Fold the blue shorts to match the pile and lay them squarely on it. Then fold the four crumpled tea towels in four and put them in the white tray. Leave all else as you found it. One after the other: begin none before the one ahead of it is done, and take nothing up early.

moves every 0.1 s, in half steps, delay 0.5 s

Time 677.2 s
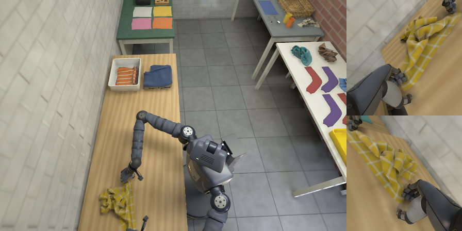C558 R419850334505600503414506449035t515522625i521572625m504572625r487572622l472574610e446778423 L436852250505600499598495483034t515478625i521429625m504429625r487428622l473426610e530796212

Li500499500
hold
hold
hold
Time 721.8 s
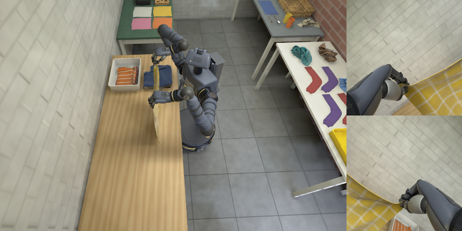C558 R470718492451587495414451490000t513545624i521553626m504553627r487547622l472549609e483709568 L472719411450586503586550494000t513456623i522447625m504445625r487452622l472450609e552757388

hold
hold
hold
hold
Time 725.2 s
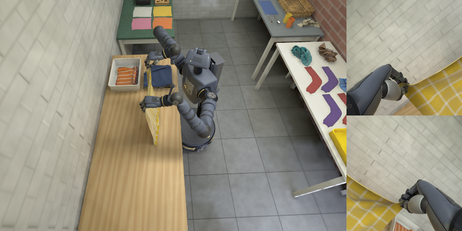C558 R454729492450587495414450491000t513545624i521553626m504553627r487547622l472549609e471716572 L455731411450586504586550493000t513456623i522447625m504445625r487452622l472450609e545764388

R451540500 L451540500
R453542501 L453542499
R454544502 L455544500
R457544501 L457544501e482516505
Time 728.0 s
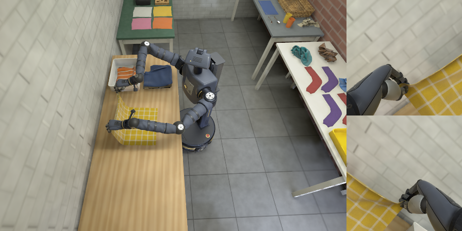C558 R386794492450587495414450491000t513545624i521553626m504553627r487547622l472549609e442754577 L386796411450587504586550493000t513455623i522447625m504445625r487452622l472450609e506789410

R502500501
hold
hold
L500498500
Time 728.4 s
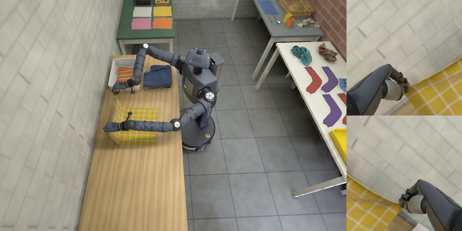C558 R381799492450587495414450491000t513545624i521553626m504553627r487547622l472549609e441756576 L382802411450587504586550493000t513456623i522447625m504445625r487452622l472450609e504790413

hold
R499500502
hold
hold
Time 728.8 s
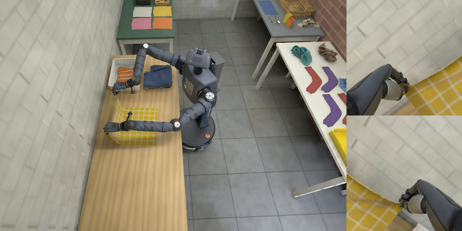C558 R381799492450586495414450491000t513545624i521553626m504553627r487547622l472549609e441756576 L382801411450587504586550493000t513456623i522447625m504445625r487452622l472450609e504790413

hold
hold
hold
hold
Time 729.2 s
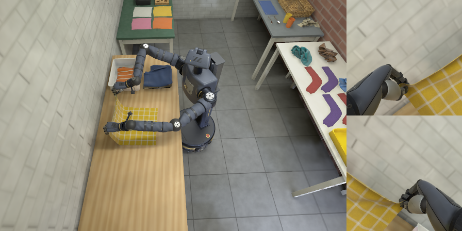C558 R381799492450587495414450491000t513545624i521553626m504553627r487547622l472549609e441756576 L382801411450586504586550493000t513456623i522447625m504445625r487452622l472450609e504790413

hold
Re492526507
R503498499e484554510
Re482572513
Re485570508 L499500502
R499502502500500500500t503516494i498486495e488568505
R500500500t503514495i499487495e491566500
Re493568492
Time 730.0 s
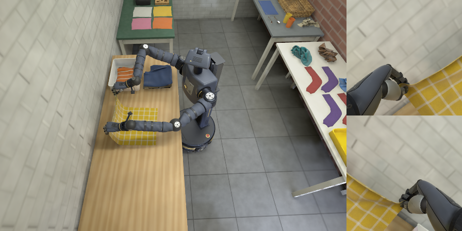C558 R382799492450587495414450491000t513545624i521553626m504553627r487547622l472549609e439761577 L382801411450586504586550493000t513456623i522447625m504445625r487452622l472450609e504790413

Re495566493
Rt503516494e498566490 Le500500500
Re500566482
Re503566481
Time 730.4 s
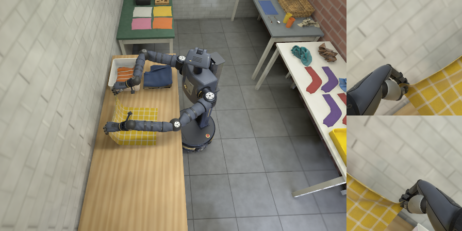C558 R382799492450587495414450490000t513545625i521553626m504552627r487547622l472549609e436776578 L382801411450587504586550493000t513456623i522447625m504445625r487452622l472450609e504790413

R500500500e506568479
Re509568473
Re512566468
Re514564467
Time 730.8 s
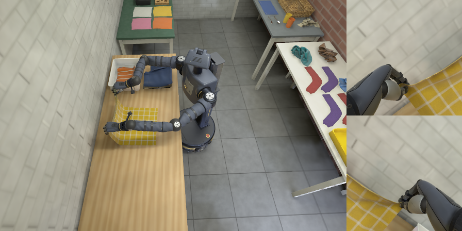C558 R382799492451587495414450490000t514544625i523551626m504552627r487547622l472549609e436790576 L382801411450586504586550493000t513456623i522447625m504445625r487452622l472450609e504790413

Rt503518493i497488495e517562462
Rt503521492i497487495m501492496e521562457
Rt504524490i497485494m501491495e524560452
Rt504527488i497483493e529556447
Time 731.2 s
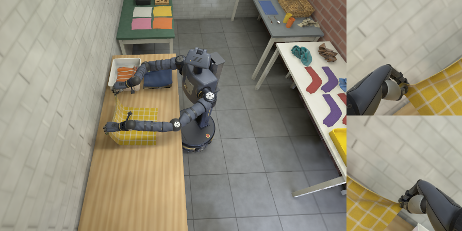C558 R381799492451587494414450490000t514544625i523551626m504552627r487547622l472549609e438805570 L382801411450587504586550493000t513456623i522447625m504445625r487452622l472450609e504790413

Rt504529486i495482492m501489494e530552444
Rt505532484i494482491m501488493e534548441
R506500501i497480491e530538448 L504498500
R516498499500502500500i496481491e520520470 L516496499500502500500
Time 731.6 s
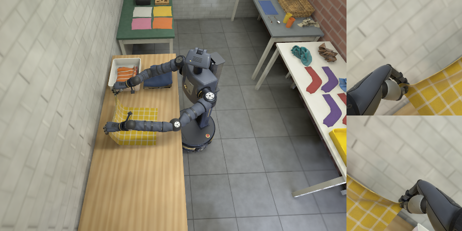C558 R381799492451587494414450490000t514544625i524551626m504552627r487547622l472549609e442818561 L382801411450586504586550493000t513456623i522447625m504445625r487452622l472450609e504790413

R532496498500504500500t504528486i496482492m499488494 L530496499500504500500
R548496497502504501500t503520491i498486494m499491495 L541498498500506500500
R557498497502504501500t503514495i498489496m499492496e501504503 L550500498501506498500
R557502497t503516494e496500513 L555504498t503488496i498509497
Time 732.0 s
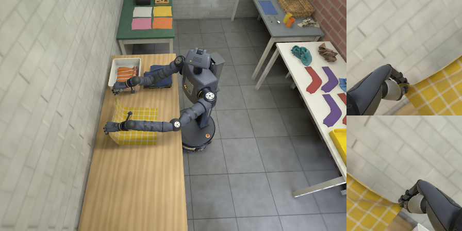C558 R382799492451587494414450491000t514546624i522551626m506553627r487547622l472549609e449828549 L382801411450586504586550493000t513456623i522447625m504445625r487452622l472450609e504790413

R556508499t503519492i495488495m501491496e501504512 L555508498500502500500t504485494i498511496m500505498
R556516499t504523490i496485494m501490495e509514504 L554514500t504482492i498513495m500506497
R555522498t504520492i497487494m501491495e515520501 L555518498t505479490i499515494m500507497
R553524497500500500500t503515495i496490496m501493496e516522499 L553522497t505476488i499516493m501508496
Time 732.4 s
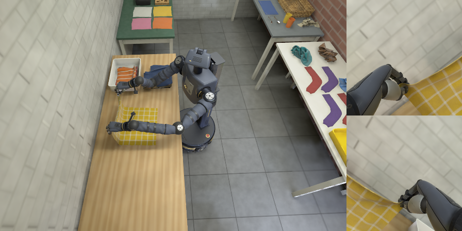C558 R392799492450587496414450493000t513545625i524551626m503553627r487547622l472549609e450830548 L392801410450587506586550490000t513455623i522447625m504445625r487452622l472450609e511793405

R553524497499500502500e517524502 L550524498502500501500t506474486i498518492m501509496
R552528499e520526505 L550528498501500503500t505476488i497516493m501508496r500501500e554516473
R548534502501500503500t505514495i498488495m502491496e522528509 L547530499500500504500t504479490i496514494
R544542506501502503500e526534511 L543534504500502504500t504479490
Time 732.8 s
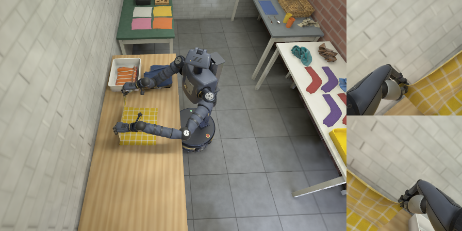C558 R403802492450586496414450493000t513545624i526549625m502553627r487547622l472549609e452832550 L402804410450587506586550490000t513455623i521447626m504445625r487452622l472450609e522797397

R539544511500502504500e534540508 L537538507500502504500t506476488i499517492
R538542508 L536536509t506475487m500508496
R495504506501500498500t504516494i497488495m501490496 L487494507499500497500 B500500500
R496504507 Li492513494l500501501
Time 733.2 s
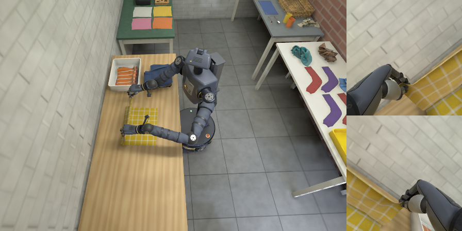C558 R416808490447585496415447493000t512546624i522551626m503554627r487547622l472549609e456837550 L414810409447585506584553490000t512454622i521447626m504446625r487452622l472450609e534801391

L478482509
Ri498487495
Li493515493
R494502504
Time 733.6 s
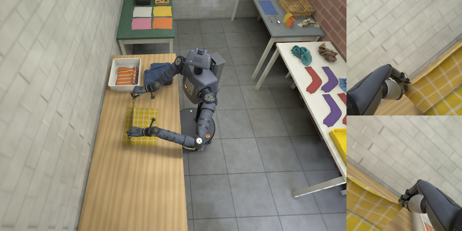C558 R418810490446584496416446493000t512546624i522551626m503554627r487547622l472549609e458840551 L419815409446584506584554490000t514453622i528450625m504445626r487453622l472450609e540804389

Re491492509
R494502504e484486514
Re482482518
Lt505476487
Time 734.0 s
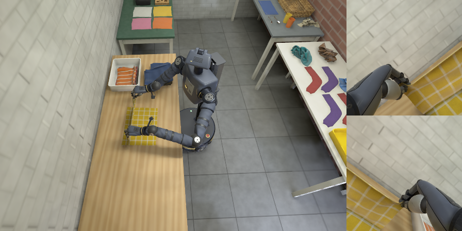C558 R418810491446584496416446494000t511546624i521551626m502553627r487547622l472549609e458840551 L417812410447584506584553490000t513452622i526449625m504445625r487453622l472451610e538803390

hold
hold
hold
Rt505515495 Lt505480490i493512494m501508496
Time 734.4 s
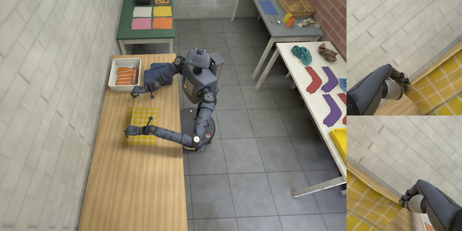C558 R417810491447585496416447493000t511546624i521551626m502553627r487547622l472549609e456838553 L416813410447585506584553490000t513452622i527449625m504445625r487453622l472451610e538803390

Lt503488495i494508497m501506498
Lt503492497i495507497m501505498
Rt506518493 Lt505490496i498509496
Rt506520492i499485494m503489495 Lt505487495i498511496m500507497
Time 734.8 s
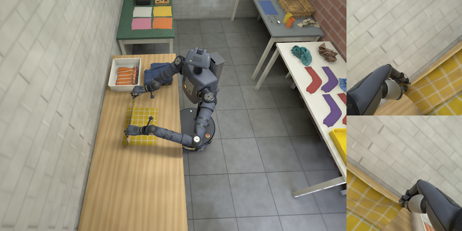C558 R417810491447585496416447493000t511546624i521551626m502553627r487547622l472549609e455837553 L416812410447585506584553490000t513452622i526449625m504445625r487453622l472451610e538803390

Rt506523490i499484493 Lt506484493i498513495m500508496
Rt506527488i497483492m502488493 Lt506481491i497514494
Rt505524490i497485493m501488494 Lt505489496i498510496m501506497
Rt506520492i500486494
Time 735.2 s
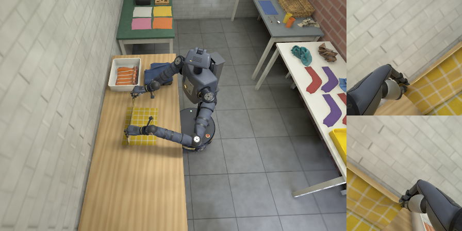C558 R417810491447585496416447493000t511546624i521551626m502553628r487547622l472549609e455837553 L416812410447585506584553490000t511453622i522448626m504444626r487453622l472451610e538803390

Rt506523490i498484493 Lt507487495i500511496m501507497
Rt507526488i499482492m502487493 Lt506483492i498513494m501508496
Rt505524490i496485493m501487493 Lt506486494i498512495
Rt504515495i496489496m501489495 Lt505491496i498509496m501506497
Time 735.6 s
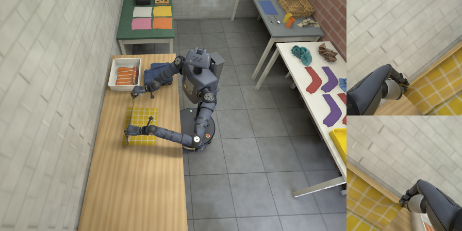C558 R417810491447585496416447493000t511546624i521551626m502553628r487547622l472549609e455837553 L416812410447585506584553490000t510453622i520448626m503445626r487453622l472451610e538803390

Rt505517494i498488495 Lt506490496m501507497
Rt507520492i500485494m502488494 Lt506486495i498511496
Rt506523490i497484493 Lt506484493i498513495m501508496
Rt505520492i497486494 Lt506487495i499511496m501507497
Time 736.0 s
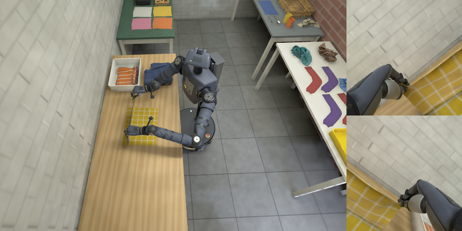C558 R417810491447585496416447493000t512547624i522551626m503554628r487547622l472549609e455837553 L416812410447585506584553490000t511453622i522448626m503444626r487453622l472451610e538803390

Rt507522491i500484493 Lt506485493i498513494m501508496
Rt507525490i499483493m503487494 Lt507482492i498514494m501509496
Rt508526488i501482492m503487493 Lt507480491i498515494
Rt509530487i502480492m503486493 Lt507478489i499517493m501510495
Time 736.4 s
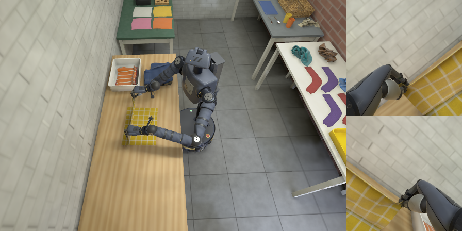C558 R417810491447585496416447493000t510546624i520551626m502553628r487547622l472549609e455837553 L416812410447585506584553490000t511453622i521448626m503444626r487453622l472451610e538803390

Rt509533484i499480490m503485492 Lt508475487i498518492m501511495
Rm504486492
hold
Ri497481491
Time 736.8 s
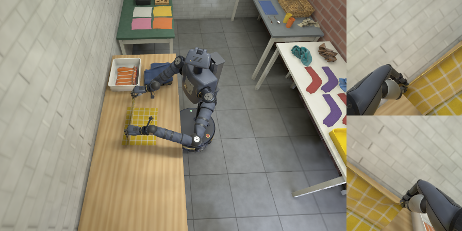C558 R417810491447585496416447493000t510546624i520550626m502553628r487547622l472549609e455837553 L416812410447585506584553490000t511452622i521448626m503444626r487453622l472451610e538803390

hold
hold
Rt507529486i497482491m504488493
Rt507525489i497484493m504488494
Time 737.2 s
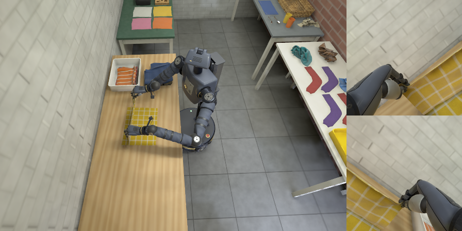C558 R417810491447585496416447493000t511546624i522550625m501552628r487547622l472549609e455837553 L416813410447585506584553490000t511453622i523449626m503444626r487453622l472451610e538803390

Rt507528487i497483492m504487493
Rt508531485i497481491m503486493
Rt508533484i497480491
R500492500t507532484i497481491e500494500 L500492500t507475487e500494500
